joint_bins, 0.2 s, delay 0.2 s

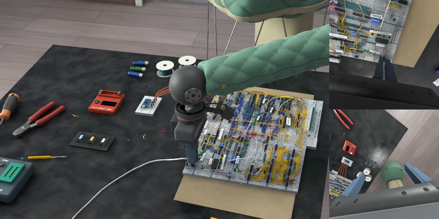R joints 108 25 -84 108 -71 97 -95, 639 55 328, 0 0 -100, 0 -100 0, 110. L joints 111 85 -118 101 91 -82 151, 649 683 45, 1 -1 -100, 71 71 0, 7. Torso joints 508. Camera 1094 1573 919, -32 -74 -59, -89 45 -8

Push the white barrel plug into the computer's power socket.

128 128 128 128 128 128 128 255 129 128 130 128 128 126 128 0 128
